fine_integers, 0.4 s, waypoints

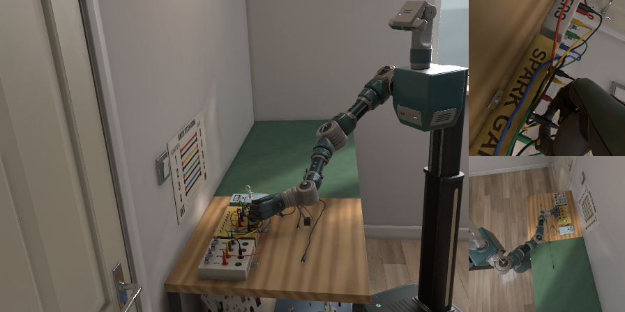R 759 -19 72, 53 -79 -30, 83 56 -1, 0, tips 19 35 107, 19 55 108, 7 44 64, -10 43 57, -22 41 53. Base. Camera 1259 1410 851, -29 -89 -34, -94 33 -8
75932,-1890,7168,9050,17114,-6746,4,1870,3478,10672,1863,5539,10796,662,4424,6433,-1024,4262,5723,-2158,4101,5254,0,0,0

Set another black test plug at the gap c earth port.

75905,-1912,6944,9045,17120,-6734,23,1920,3833,10525,1920,5209,10611,660,4427,6450,-1032,4265,5695,-2112,4100,5285,-4,-15,-3
